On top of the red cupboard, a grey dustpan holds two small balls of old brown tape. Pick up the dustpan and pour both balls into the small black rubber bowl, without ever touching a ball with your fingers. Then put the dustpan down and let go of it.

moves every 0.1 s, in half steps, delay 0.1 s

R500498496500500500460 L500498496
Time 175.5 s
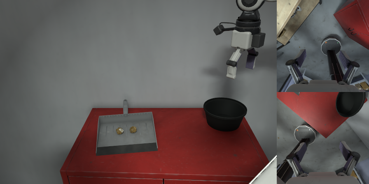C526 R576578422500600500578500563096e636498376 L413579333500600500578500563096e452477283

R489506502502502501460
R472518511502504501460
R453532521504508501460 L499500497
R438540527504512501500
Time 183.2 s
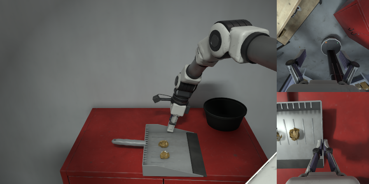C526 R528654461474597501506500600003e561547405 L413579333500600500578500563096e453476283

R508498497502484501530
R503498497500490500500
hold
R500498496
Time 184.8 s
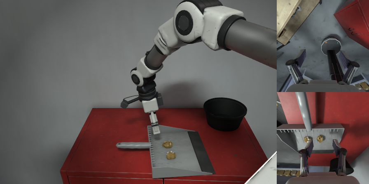C526 R508637441520598501495500600060e536531392 L412579333500600499578500563096e453477283

R438504444501500470500
R449506455500500477500
R464506467500500483500
R484504481499500491500
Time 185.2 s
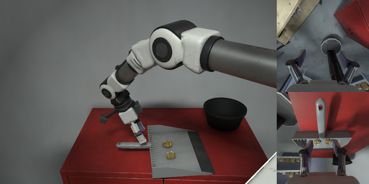C526 R496638430540592502495500600060e521542382 L412579333500600500578500563096e453476283

hold
R503498497500500500500
hold
R503502497
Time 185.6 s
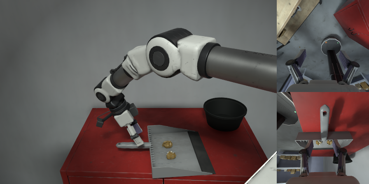C526 R494639429542591502495500600060e519546380 L412579333500600500578500563096e453476283

R511522500500502500500
R518544503
R526558504500502500500
R528560504500502500488
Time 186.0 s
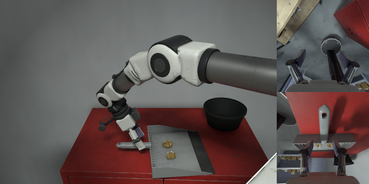C526 R496645429543591501496500600060e520550381 L412579333500600500578500563096e453476283

R525552501
R518534498
R510516495
hold
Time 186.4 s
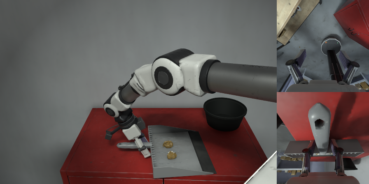C526 R500655430543590501497500600048e522558383 L412579333500600500578500563096e453476283

hold
R503498499502500501460
R503498499502500501460
R503498497500500500460
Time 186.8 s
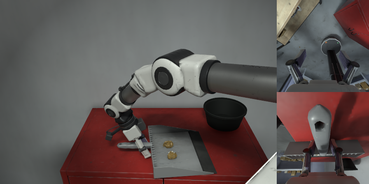C526 R500655430542591501497500600037e522559383 L412579333500600500578500563096e453476283

R503496497500500500474
hold
hold
R503494497
R503482497501500498500
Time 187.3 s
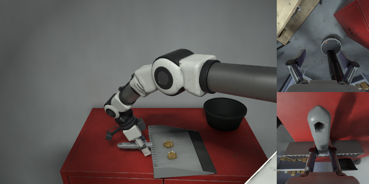C526 R500655430543590501497500600021e522558383 L412579333500600500578500563096e453476283

R503466497500502496500
R504450495499500491500
R502438494500500489500
R502438494500500489500
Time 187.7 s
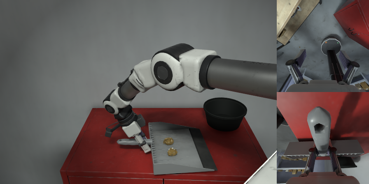C526 R501650430544590501498500600021e521554383 L412579333500600500578500563096e453476283

R501448496502500490500
R503470497
hold
hold
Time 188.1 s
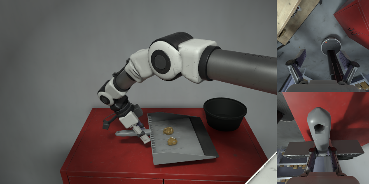C526 R500640430549587502498499600021e520548382 L412579333500600500578500563096e453476283

R503496497499500497500
hold
hold
hold
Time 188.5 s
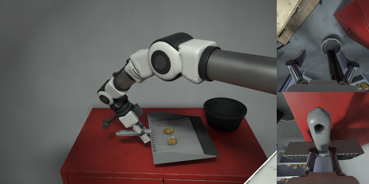C526 R500640430550587501498500600021e520548382 L412579333500600500578500563096e453476283

hold
R504496495
hold
hold
R516478498499496497500
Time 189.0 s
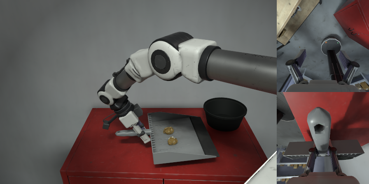C526 R501640430550587501498500600021e520548382 L412579333500600500578500563096e453476283

R526458499494492498500
R538442502487490499500
R544440502479488498500
R550442504473488498500
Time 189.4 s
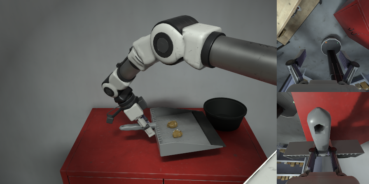C526 R506632430549587499492506599021e522539383 L412579333500600500578500563096e453476283

R551448502469488497500
R552456503468488494500
R554462504467486491500
R562466505469486492500
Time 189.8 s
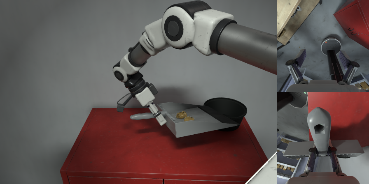C526 R516622432552584485483528594021e529532387 L412579333500600500578500563096e453476283

R571470506473484492500
R573478505481484493500
R571486506491486495500
R558494505497488497500
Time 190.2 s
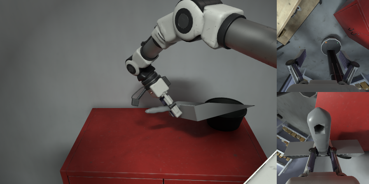C526 R530618434557579477474544586021e536530392 L413579333500600500578500563096e453476283

R544496504500492496500
R522498500501496496500
hold
hold
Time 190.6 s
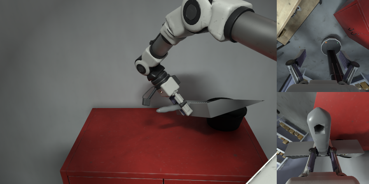C526 R538617435559578479470545584021e540526393 L413579333500600500578500563096e453476283

hold
hold
hold
R507482498502498507500
R511468500503498514500
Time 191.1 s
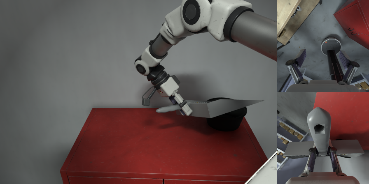C526 R538617435557579479468544584021e541524393 L412579333500600500578500563096e453476283

R515454501500500522500
R519450501496502526500
R525448503495502530500
R530450505494502532500
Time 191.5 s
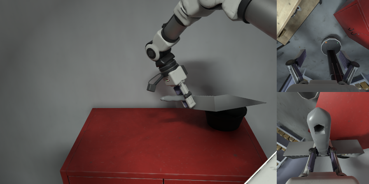C526 R541608436540589478460539583021e553511394 L413579333500600500578500563096e453476283

R530454505493502529500
R530460505494502526500
R526464504496502522500
R524468505497500520500
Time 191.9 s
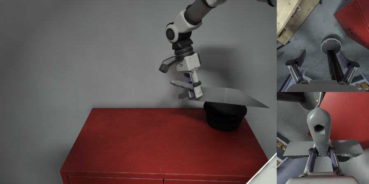C526 R547601437522594474454534582021e565504395 L413579333500600500578500563096e452476283

R520472503496500516500
R522474504496502516500
R523474502496502516500
R525472503496502516500
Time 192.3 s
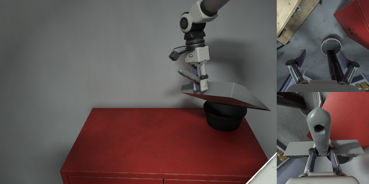C526 R552595439507595470450529582021e580501395 L413579333500600500578500563096e452477283

R525472503496502516500
R524474505498502516500
R522478504497502514500
R519482501498502510500
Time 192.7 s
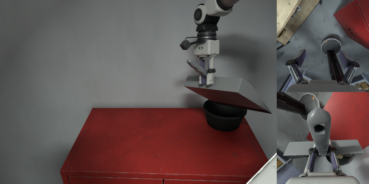C526 R556591441496595468448525582021e589501395 L413579333500600500578500563096e452477283

R511488500500500506500
hold
hold
hold
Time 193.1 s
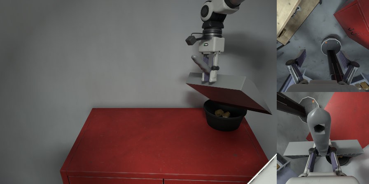C526 R558589441492594467447524581021e593501395 L413579333500600500578500563096e452477283

hold
hold
R500496496
R498496495
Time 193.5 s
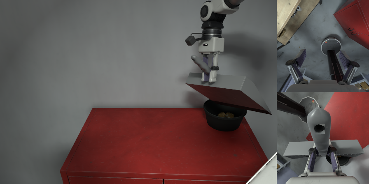C526 R558589441492594467447524581021e593501395 L413579333500600500578500563096e452477283

hold
hold
hold
R490504492503500493500
R476516489508502484500
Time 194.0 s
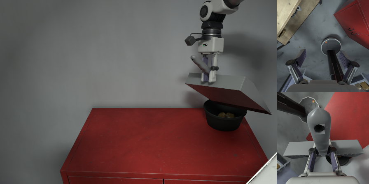C526 R558589441492594467447524581021e593501395 L413579333500600500578500563096e452477283

R460526487513502477500
R447532486517502472500
R438536489520502471500
R431542490522502470500
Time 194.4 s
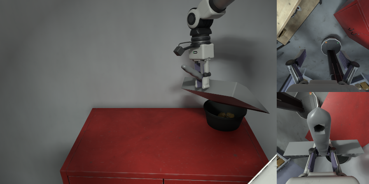C526 R551595439505597475451525584021e581500394 L413579333500600500578500563096e452477283

R423546494524500471500
R418548496526498471500
R412550500529496475500
R407550503529494479500
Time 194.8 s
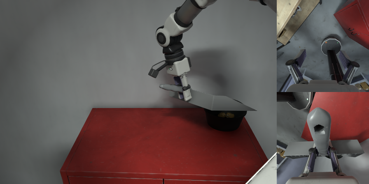C526 R535605439526596491456520588021e555504391 L413579333500600499578500563096e453476283

R406554504527490485500
R408558505526488489500
R414564505524488494500
R419570503520486497500
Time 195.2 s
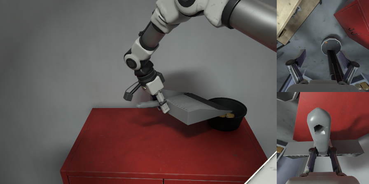C526 R515617440538592511453509588021e533517385 L412579333500600500578500563096e453476283

R432578497517484500500
R445586492515486501500
R463590490510490502500
R480588490504492500500
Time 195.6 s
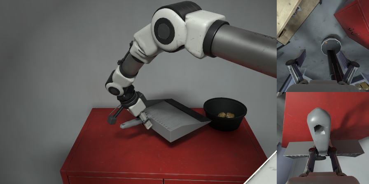C526 R500634440537589525444499583021e522534381 L412579333500600500578500563096e453476283

R494576493
R501560498
R504540500502500501500
R505526498
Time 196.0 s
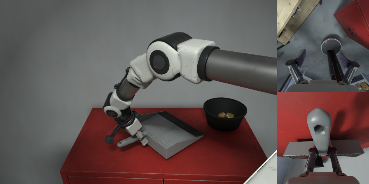C526 R497651438536589528441498581021e519550381 L412579333500600500578500563096e453476283

hold
R503500497
hold
hold
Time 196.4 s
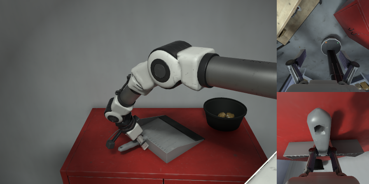C526 R497655438535589528441498581021e520553381 L412579333500600500578500563096e453476283

hold
hold
R503498499502500501527
hold
hold
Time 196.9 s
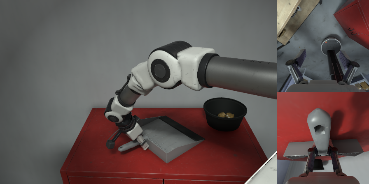C526 R497655439535589528441498581045e520553381 L412579333500600500578500563096e453476283

hold
R498486495
R492466488
R483440483500500500540
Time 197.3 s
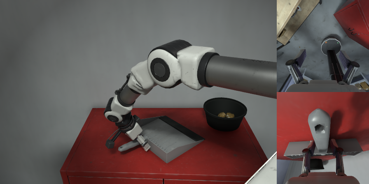C526 R496652438535589529441497581048e519550381 L412579333500600500578500563096e453476283

R479420477500500500540
R478410479500500500540
R484414481500500500527
R489428485
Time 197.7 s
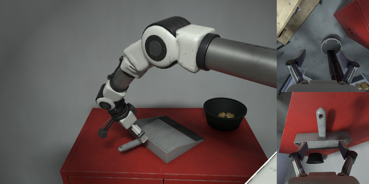C526 R492637434535589529441497581094e517539377 L412579333500600500578500563096e453476283

R493442491
R496462494
R500482496
hold
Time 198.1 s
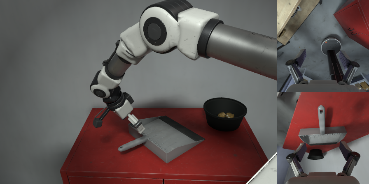C526 R490627433535589529441497581096e516529374 L412579333500600500578500563096e453476283

hold
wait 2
R504498500
hold
R504500500
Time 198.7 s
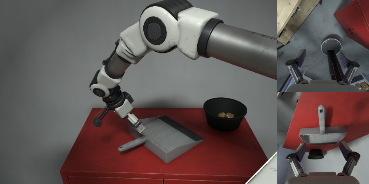C526 R490627433535589529441497581096e516529374 L412579333500600500578500563096e453476283

hold
R503498499
hold
hold
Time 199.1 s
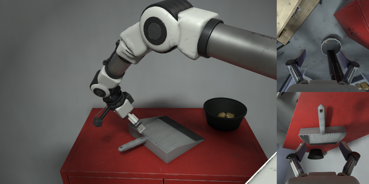C526 R490627433535589529441497581096e516529374 L412579333500600500578500563096e453476283

hold
hold
hold
hold
